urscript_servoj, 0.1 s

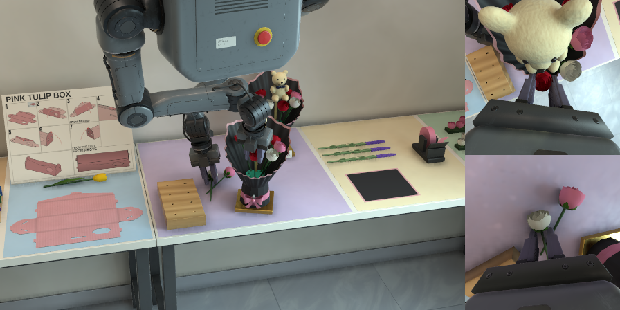R joints 52 0 -125 50 -53 -11 -3, 345 -101 21, -9 -19 -98, -43 -88 21, 21. L joints 24 -4 -98 97 -62 -88 -62, 128 -152 218, 35 -19 -92, -68 -72 -11, 29. Torso joints 658. Base. Camera -1434 636 1227, 79 -36 -50, -41 -91 1
servoj([0.9021, -0.0079, -2.1853, 0.8681, -0.9274, -0.1981, -0.0591]) # right
rq_move(199) # right
servoj([0.4107, -0.0611, -1.7132, 1.6931, -1.0790, -1.5404, -1.0836]) # left
rq_move(177) # left
set_torso([0.658])
set_base([0.000, 0.000, 0.0000])

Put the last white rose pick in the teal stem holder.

servoj([0.9030, -0.0050, -2.1851, 0.8726, -0.9269, -0.1998, -0.0583]) # right
rq_move(255) # right
servoj([0.4116, -0.0609, -1.7150, 1.6935, -1.0783, -1.5405, -1.0826]) # left
rq_move(185) # left
set_base([0.000, 0.000, -0.0001])
